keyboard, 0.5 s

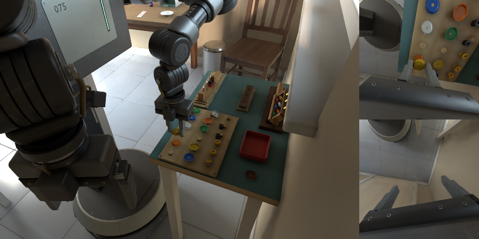R -150 316 177, 0 100 0, 100 0 -1, 110. L -38 524 539, 0 100 -1, 91 0 -41, 31. Camera 588, -3 66 75, 100 5 0

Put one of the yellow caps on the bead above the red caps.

L> d48 r11 w108 x31
